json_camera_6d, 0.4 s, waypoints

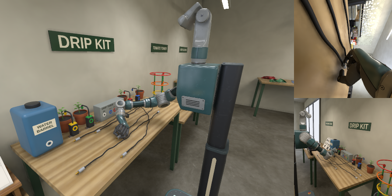R -181 249 868, -43 84 -33, 81 19 -56, 14, tips 17 27 106, 17 67 107, 7 44 74, -10 40 66, -22 39 59. Base. Camera 513, 2 -95 -31
{"arm": {"position": [-0.181, 0.249, 0.868], "rotation": [0.404, 0.503, 0.764, 0.809, 0.193, -0.555], "gripper": 0.014, "thumb": [0.017, 0.027, 0.106], "index": [0.017, 0.067, 0.107], "middle": [0.007, 0.044, 0.074], "ring": [-0.010, 0.040, 0.066], "little": [-0.022, 0.039, 0.059]}, "base": [0.000, 0.000, 0.000]}

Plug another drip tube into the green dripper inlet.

{"arm": {"position": [-0.181, 0.252, 0.867], "rotation": [0.405, 0.503, 0.764, 0.809, 0.192, -0.556], "gripper": 0.005, "thumb": [0.018, 0.032, 0.106], "index": [0.019, 0.060, 0.108], "middle": [0.007, 0.044, 0.074], "ring": [-0.010, 0.040, 0.067], "little": [-0.021, 0.040, 0.058]}, "base": [0.000, 0.000, 0.000]}
